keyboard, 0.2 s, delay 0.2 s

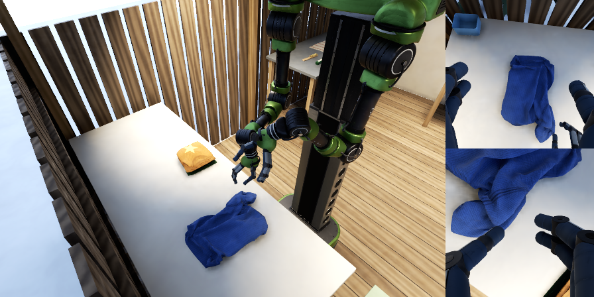R 33 1000 887, -42 86 -29, -89 -46 -8, 35, tips 0 -27 145, 12 26 147, -12 26 147. L 55 704 687, -53 74 -41, -61 0 79, 119, tips 0 69 146, 12 -67 146, -12 -67 147. Base. Camera 1134, -4 66 75, 100 5 0

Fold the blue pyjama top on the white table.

R> d8 f13 s10 i4 q4
